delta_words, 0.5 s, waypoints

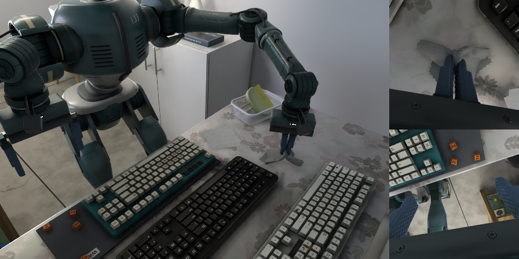R -297 401 454, 0 100 0, -75 0 -66, 110. L 261 547 643, 0 100 -1, -97 0 23, 5. Base. Camera 599, 0 59 81, 100 0 0

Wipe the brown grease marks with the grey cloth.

R right 0 L left 61 up 74 away 5 cw 7 close 5 B500500500
